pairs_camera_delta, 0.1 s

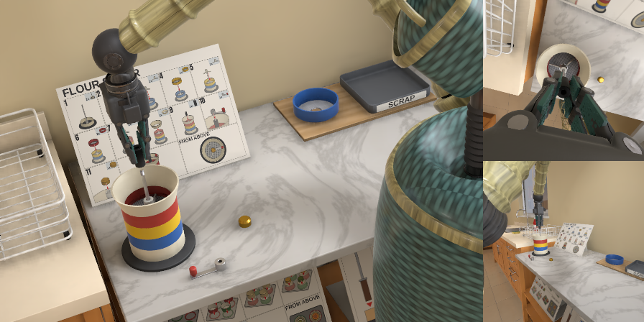R -218 -25 1677, 11 80 59, 92 -30 24, 17. Camera 1208, -11 -81 -58

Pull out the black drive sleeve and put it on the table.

position x=+0 y=-3 z=-2 rotation rx=+0.0 ry=+0.0 rz=+0.0 grip=-5
